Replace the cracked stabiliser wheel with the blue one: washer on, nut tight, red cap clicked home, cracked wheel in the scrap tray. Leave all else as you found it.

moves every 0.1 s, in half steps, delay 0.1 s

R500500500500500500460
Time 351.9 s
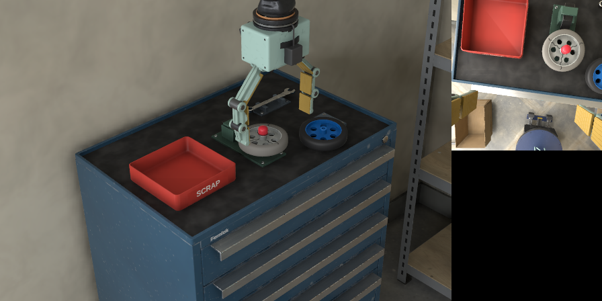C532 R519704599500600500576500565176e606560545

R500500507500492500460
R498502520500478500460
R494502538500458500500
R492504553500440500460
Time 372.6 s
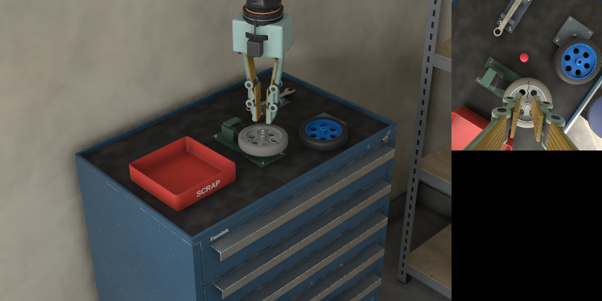C532 R514719641500600500589500455022e595581572

R499532494498512501500
R500526500
R500514500
hold
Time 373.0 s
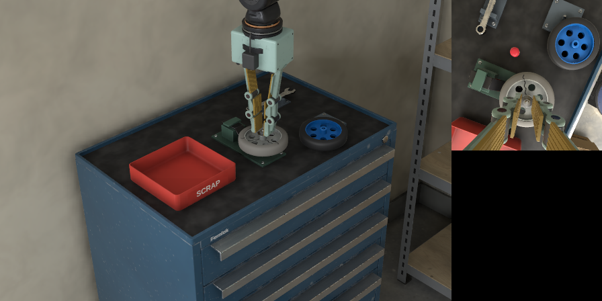C532 R514725638500600501582500443022e594583572

hold
hold
hold
R500500500500500500478
hold
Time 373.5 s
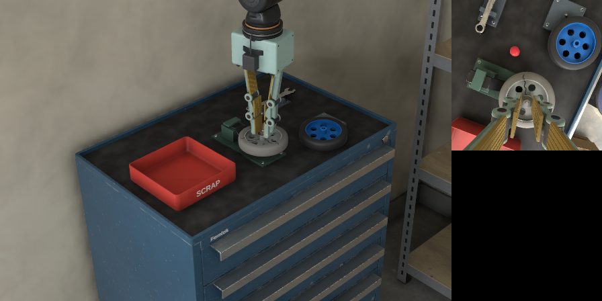C532 R514726638500600500582500443022e593583573

hold
hold
hold
hold
R500500500500482500500
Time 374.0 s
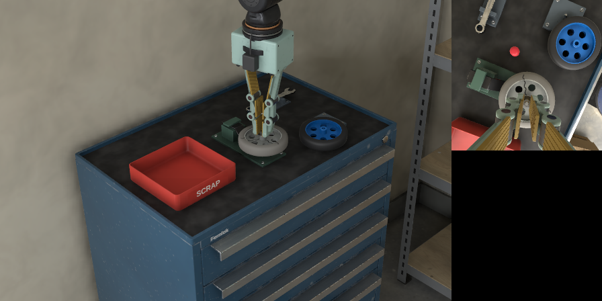C532 R514726638500600500582500443012e593583573

R500500500500448500500
R500500500500426500500
R500500500500420500500
R500500500500418500500
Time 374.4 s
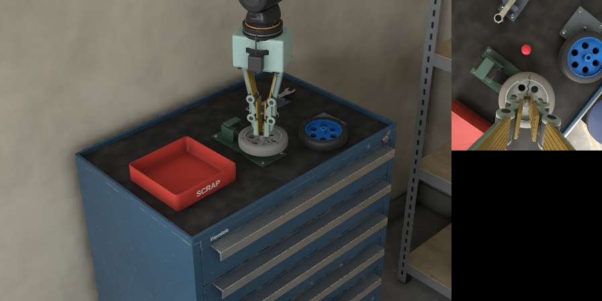C532 R514726638500600500596500473012e593583573

R500500500499418498500
R500500500500418500500
R500500500500418500500
R500500500500418500500
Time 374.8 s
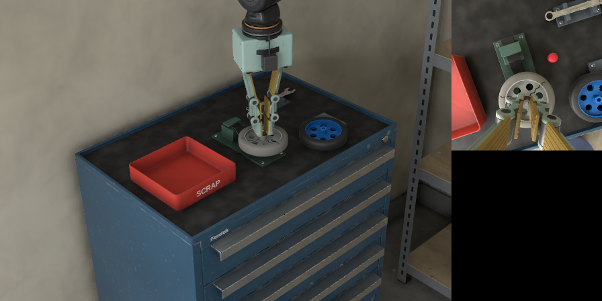C532 R514726638500600499594500533012e593583573

R500500500502420499500
R500500500500418500500
R500500500500418500500
R500500500500418500500
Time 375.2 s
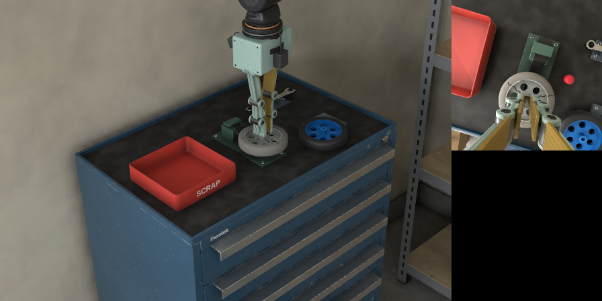C532 R514726638500600500558500582012e593583573

R500500500500418500500
R500500500500418500500
R500500500500418500500
R500500500501420502500
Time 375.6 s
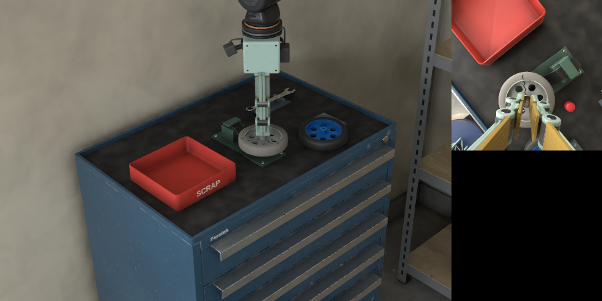C532 R514726638500600500499500600012e593583573

R500500500500420500500
R500500500500418500500
R500500500500418500500
R500500500500418500500
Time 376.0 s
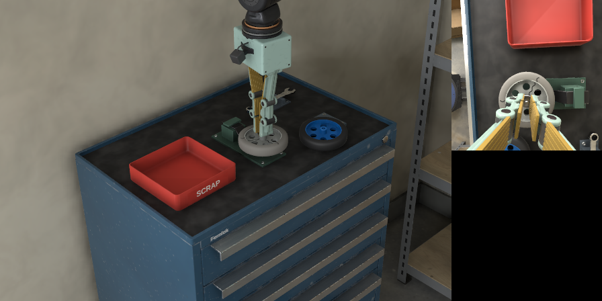C532 R514726638500600500442500581012e593583573

R500500500500418500500
R500500500500420500500
R500500500500418500500
R500500500500418500500
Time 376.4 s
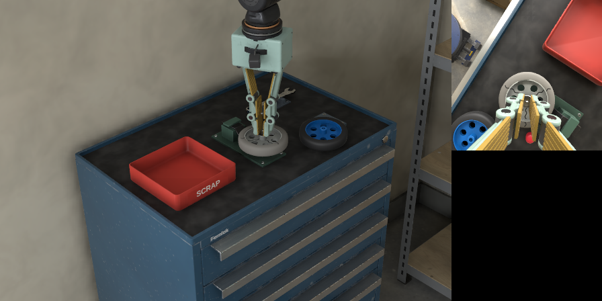C532 R514726638500600500406500533012e593583573

R500500500500418500500
R500500500500418500500
R500500500500422500500
R500500500500440500500
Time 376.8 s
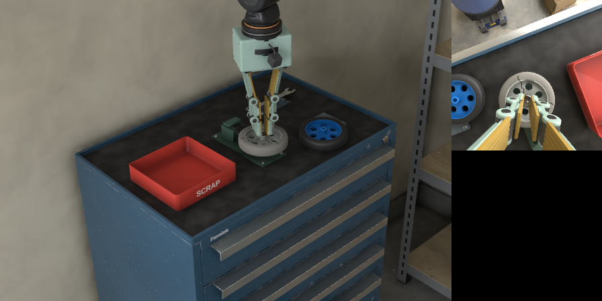C532 R514726638500600500404500472012e593583573

R500500500500460500510
R500500500500480500509
hold
hold
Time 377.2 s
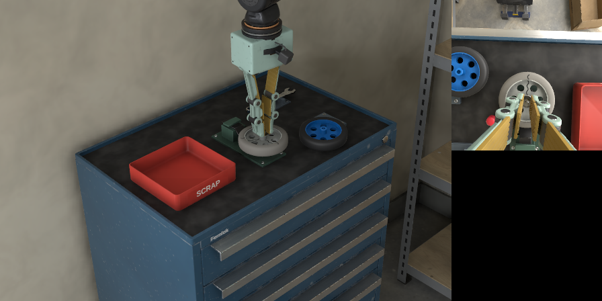C532 R514726638500600500418500442019e593583573

R500500500500506500500
R500500500500534500500
R500500500500566500500
R500500500500582500500
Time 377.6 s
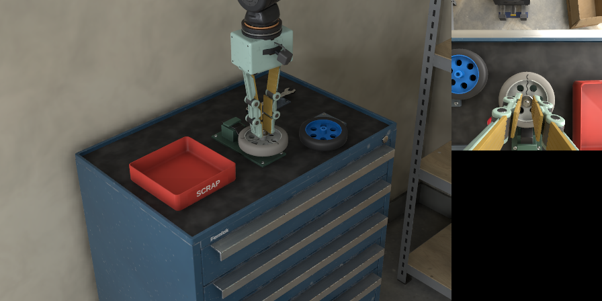C532 R514726638500600500413500451021e593583573

R500500500500584500500
R500500500500582500500
R500500500500582500500
R502500499500582500500
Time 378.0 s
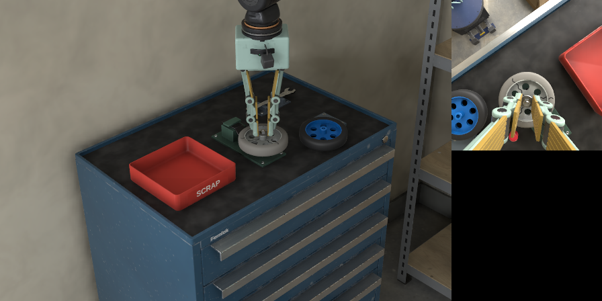C532 R514726638500600500401500510021e593583573

R502500499500582500500
R500500500500582500500
R498500501500582500500
R500500500500582500500
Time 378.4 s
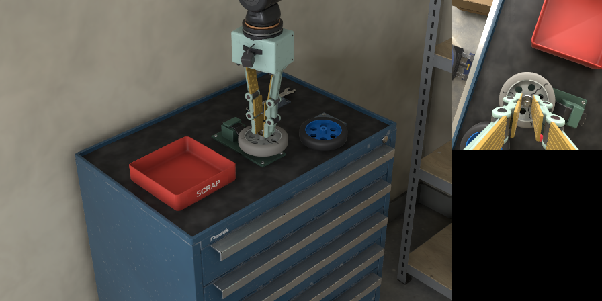C532 R514726638500600500425500566021e593583573

R500500500500582500500
R500500500500582500500
R500500500500582500500
R500500500500582500500
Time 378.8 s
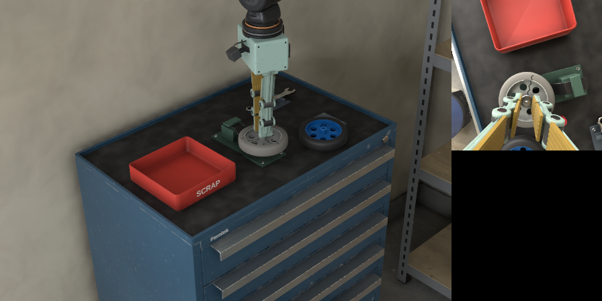C532 R514726638500600500477500597021e593583573

R500500500500582500500
R500500500500582500500
R500500500500582500500
R500500500500582500500
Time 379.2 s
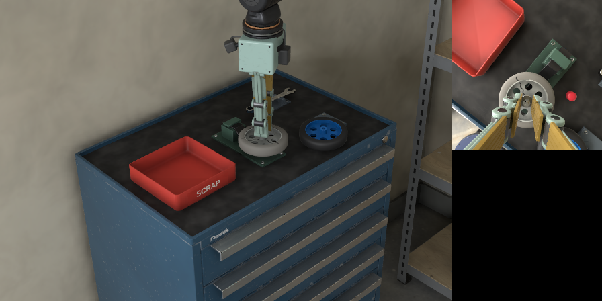C532 R514726638500600500538500593021e593583573

R500500500500582500500
R500500500500582500500
R500500500500582500500
R500500500500582500500
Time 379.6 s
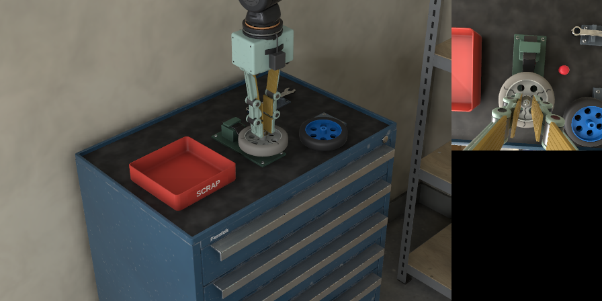C532 R514726638500600500585500553021e593583573

R500500500500582500500
R500500500500582500500
R500500500500582500500
R500500500500582500500
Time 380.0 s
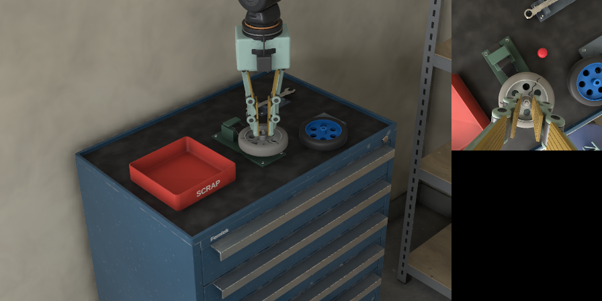C532 R514726638500600500600500494021e593583573

R500500500500582500500
R500500500500582500500
R500500500500582500500
R500500500500584500500
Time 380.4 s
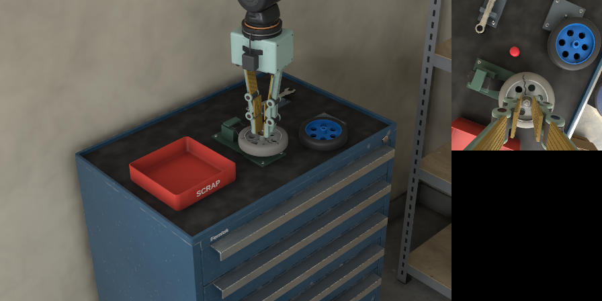C532 R514726638500600500578500437021e593583573

R500500500500582500500
R500500500500582500500
R500500500501572502500
R500500500501542502500
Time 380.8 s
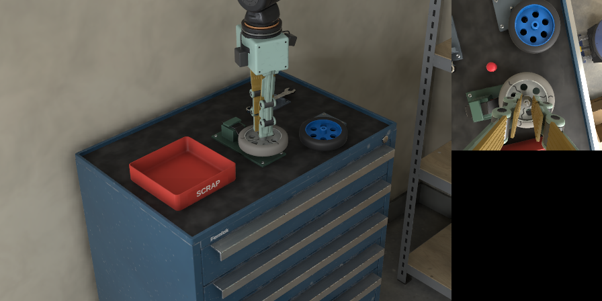C532 R514726638501600500527500404021e593583573

hold
hold
R500500500500498500479
hold
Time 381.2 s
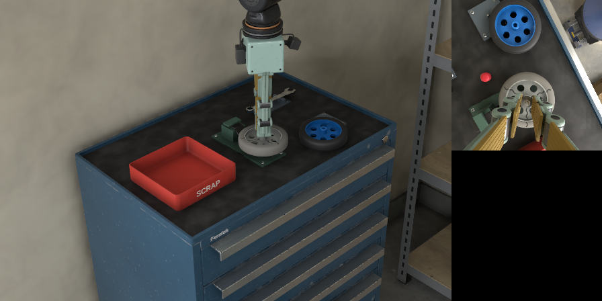C532 R514726638500600500508500400021e593583572

hold
hold
hold
R500500500500476500500
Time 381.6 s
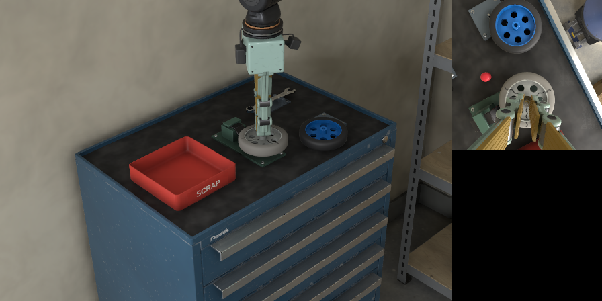C532 R514725638500600500509500400012e593583572

R500500500500444500500
R500500500499424498500
R500500500499420498500
R500500500500420500500
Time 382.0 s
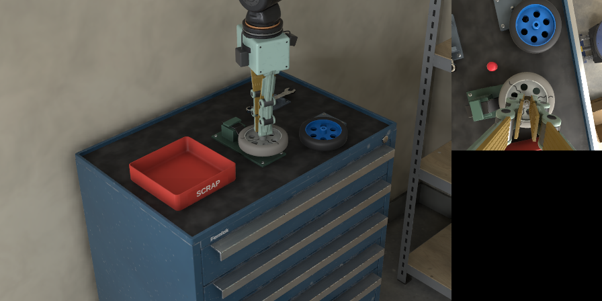C532 R514725638500600500543500410012e593583573

R500500500500420500500
R500500500500420500500
R500500500500420500500
R500500500500418500500
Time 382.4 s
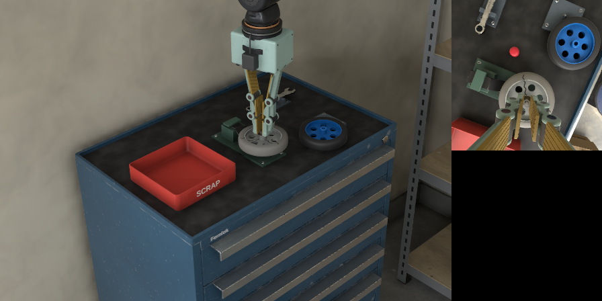C532 R514725638500600500586500449012e593583573

R500500500500420500500
R500500500500420500500
R500500500500420500500
R500500500500420500500
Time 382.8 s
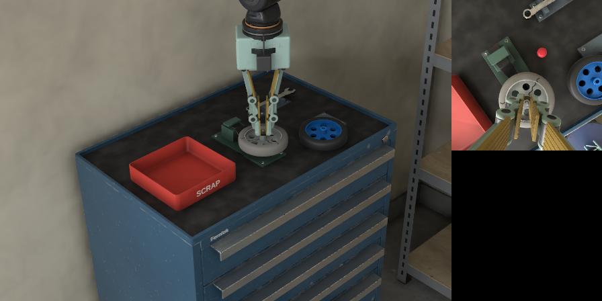C532 R514725638500600500600500508012e593583573

R500500500500420500500
R500500500500420500500
R500500500500420500500
R502500499500420500500
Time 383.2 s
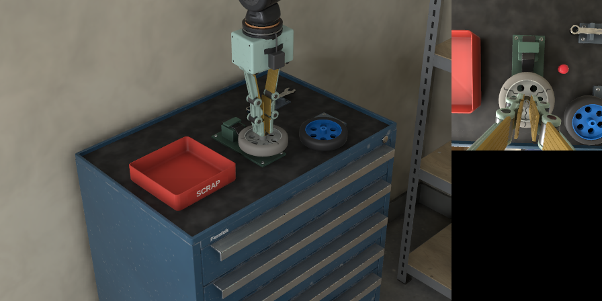C532 R514725638500600500577500563012e593583573

R502500499500420500500
R500500500500420500500
R500500500500418500500
R500500500500420500500
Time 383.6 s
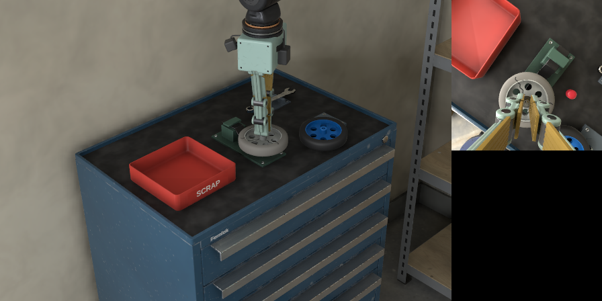C532 R514725638500600500528500596012e593583573

R500500500500420500500
R502500499500420500500
R502500499500418500500
R500500500500420500500
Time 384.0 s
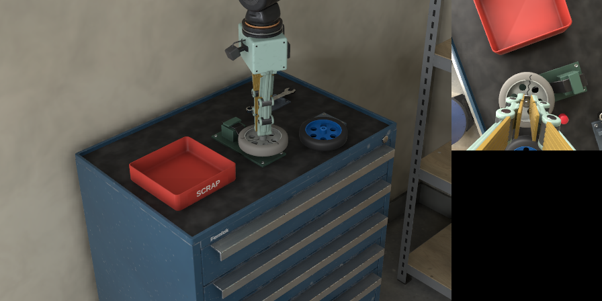C532 R514725638500600500468500595012e593583573

R500500500500420500500
R500500500500420500500
R500500500500420500500
R500500500500420500500
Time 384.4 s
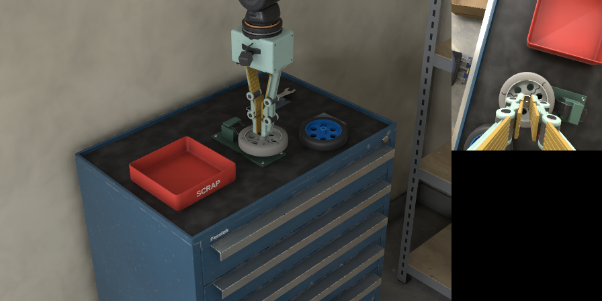C532 R514725638500600500420500560012e593583573

R500500500500420500500
R500500500500420500500
R500500500500420500500
R500500500501418502500
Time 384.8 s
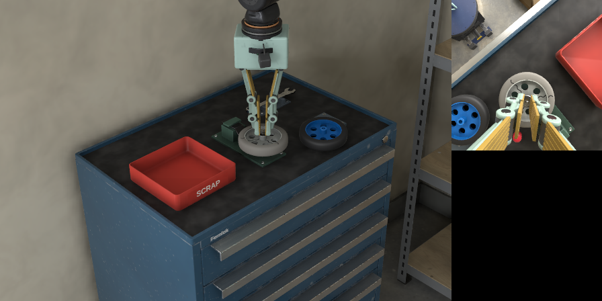C532 R514725638500600500400500504012e593583573

R500500500500422500500
R500500500500438500500
R500500500500458500510
R500500500500478500509
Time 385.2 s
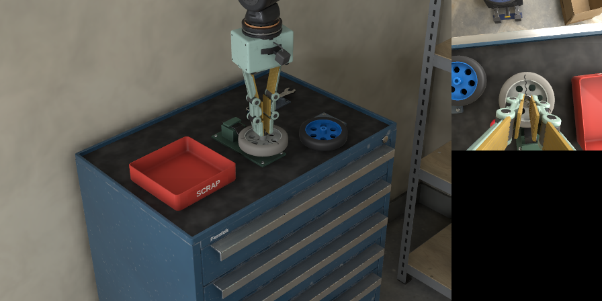C532 R514725638500600500413500450012e593583573

hold
hold
R500500500500506500500
R500500500500532500500
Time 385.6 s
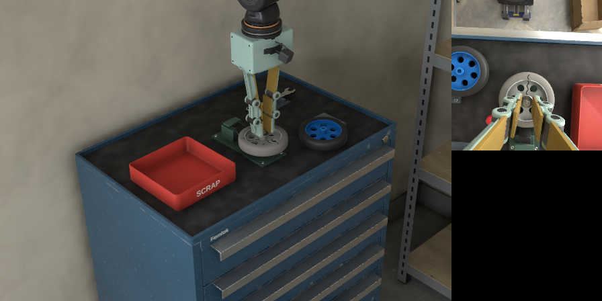C532 R514725638500600500419500442021e593583573

R500500500500564500500
R500500500500580500500
R500500500500582500500
R500500500500582500500
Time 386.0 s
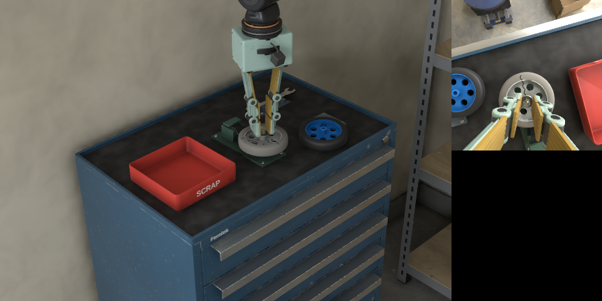C532 R514725638500600500403500477021e593583573

R500500500500582500500
R500500500500582500500
R500500500500582500500
R500500500500582500500
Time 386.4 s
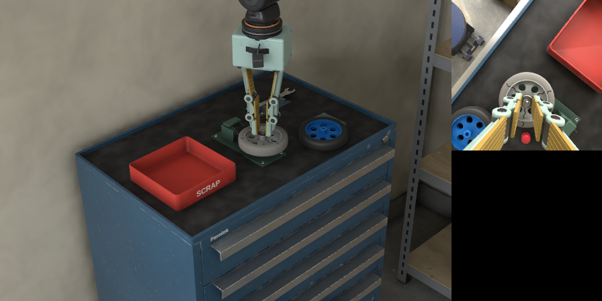C532 R514725638500600500408500538021e593583573

R500500500500584500500
R500500500502582499500
R500500500502582499500
R500502500500582500500
